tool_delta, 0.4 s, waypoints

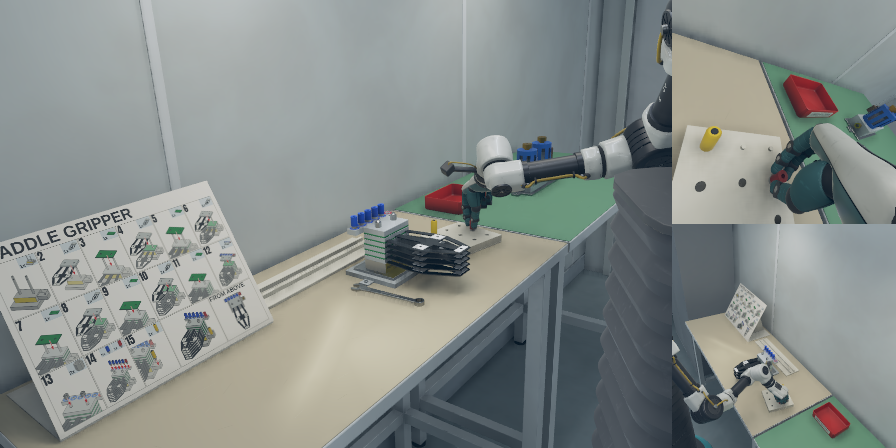R 306 501 1392, 0 100 3, -8 -3 100, 5, tips 15 35 125, 24 54 125, 6 55 125, -10 40 60, -21 39 54. Base. Camera 1394, -2 33 94, 100 7 0

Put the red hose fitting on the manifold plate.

R501500485500500500495t501515495i498494498m500493496r500501497l500501498 B500500500
